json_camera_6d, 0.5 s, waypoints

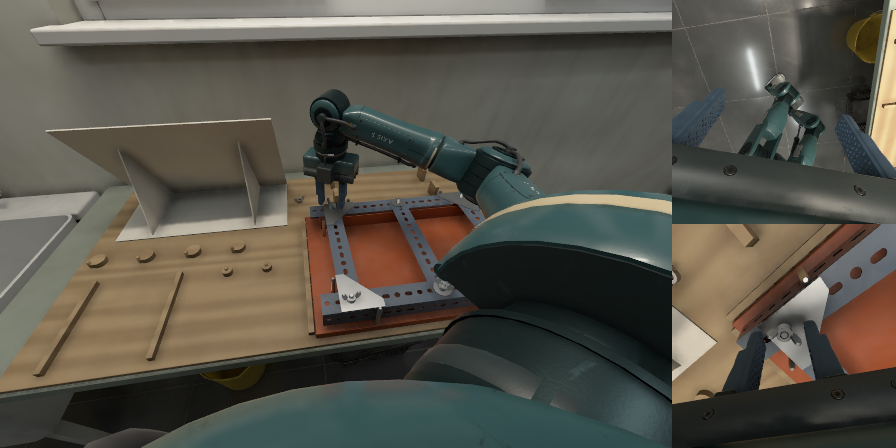R -11 -55 621, 0 73 68, 95 22 -23, 40. L -441 222 44, 0 73 69, 22 -67 71, 110. Base. Head -39 43. Camera 481, 0 -73 -68
{"right": {"position": [-0.011, -0.055, 0.621], "rotation": [0.319, -0.643, 0.696, 0.948, 0.218, -0.233], "gripper": 0.040}, "left": {"position": [-0.441, 0.222, 0.044], "rotation": [-0.976, -0.153, 0.156, 0.218, -0.670, 0.710], "gripper": 0.110}, "base": [0.000, 0.000, 0.000], "head": [-0.680, 0.750]}

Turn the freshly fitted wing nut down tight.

{"right": {"position": [-0.011, -0.052, 0.624], "rotation": [-0.628, -0.526, 0.573, 0.778, -0.428, 0.460], "gripper": 0.000}, "left": {"position": [-0.441, 0.222, 0.044], "rotation": [-0.976, -0.153, 0.156, 0.218, -0.670, 0.710], "gripper": 0.110}, "base": [0.000, 0.000, 0.000], "head": [-0.680, 0.750]}
